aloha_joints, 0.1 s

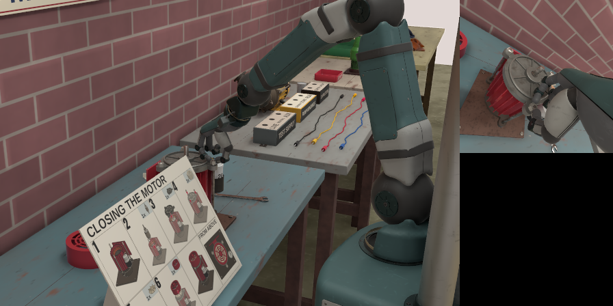R joints 14 11 120 12 -1, 557 -107 188, 0 -1 -100, 97 -23 0, 1, tips 13 35 107, 23 58 109, 7 45 77. Torso joints 569. Base. Camera -236 1032 720, 52 -79 -34, -83 -56 2
[0.240, 0.190, 2.089, 0.215, -0.009, 0.01, 0.013, 0.035, 0.107, 0.023, 0.058, 0.109, 0.007, 0.045, 0.077, 0.569, 0.000, 0.000, 0.000]

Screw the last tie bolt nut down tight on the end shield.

[0.239, 0.190, 2.092, 0.213, -0.009, 0.00, 0.019, 0.039, 0.104, 0.020, 0.053, 0.106, 0.007, 0.045, 0.077, 0.569, 0.000, 0.000, 0.001]
